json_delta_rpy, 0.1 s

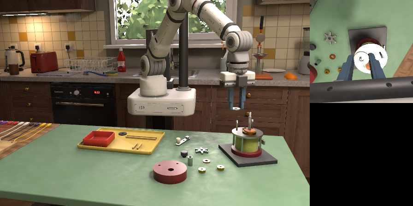R 532 381 172, 0 0 -100, -33 94 0, 30. Base. Camera 1568 271 438, -96 -17 -24, -17 99 -2

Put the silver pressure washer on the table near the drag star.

{"arm": {"position": {"x": -13.3, "y": -11.5, "z": -17.7}, "grip": 0.00}}
